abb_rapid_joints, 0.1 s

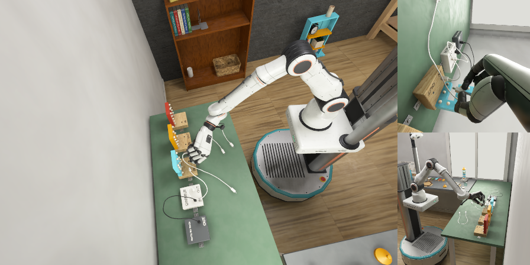R joints -4 36 101 -63 -55 -3, 777 223 904, 80 21 -56, -20 98 9, 0, tips 27 51 154, 27 79 157, 9 64 89, -14 61 79, -31 59 72. Torso joints 478. Base. Camera 600 609 1818, 12 -50 -86, -99 -2 -12
MoveAbsJ [-4.1,36.1,100.8,-63.2,-55.0,-2.9], vmax, fine, tool0;
g_MoveTo 0.0;
Set_thumb [27.4,51.2,154.5];
Set_index [27.1,78.8,156.5];
Set_middle [9.4,64.1,89.4];
Set_ring [-14.1,60.9,79.1];
Set_little [-31.1,59.1,71.8];
Set_torso [478.2];
Set_base [0.0,0.0,0.0];

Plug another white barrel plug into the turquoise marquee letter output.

MoveAbsJ [-2.5,40.9,96.5,-63.8,-59.5,-5.9], vmax, fine, tool0;
Set_thumb [30.4,70.2,145.5];
Set_index [30.2,61.2,146.1];
Set_middle [9.5,64.2,89.3];
Set_ring [-14.3,61.3,78.6];
Set_little [-30.2,58.5,72.6];
Set_base [-0.2,0.0,0.0];
